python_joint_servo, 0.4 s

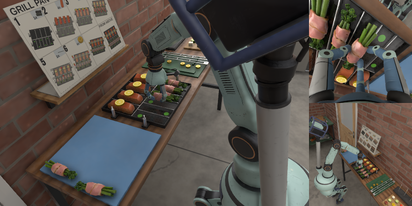R joints 31 9 107 7 53 -119, 371 -221 59, 1 -1 -100, 9 100 -1, 40, tips 0 -33 147, 22 13 147, -22 12 147. Torso joints 147. Base. Camera 24 550 692, 34 -71 -62, -93 -36 -10
arm.servo_j([0.540, 0.164, 1.864, 0.123, 0.933, -2.081])
arm.gripper.move(0.040)
arm.move_thumb(0.000, -0.033, 0.147)
arm.move_index(0.022, 0.013, 0.147)
arm.move_middle(-0.022, 0.012, 0.147)
torso.move(0.147)
base.move(0.000, 0.000, 0.000)

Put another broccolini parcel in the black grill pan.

arm.servo_j([0.539, 0.193, 1.905, 0.140, 0.850, -2.090])
arm.gripper.move(0.025)
arm.move_thumb(0.000, -0.028, 0.145)
arm.move_index(0.019, 0.010, 0.146)
arm.move_middle(-0.019, 0.008, 0.145)
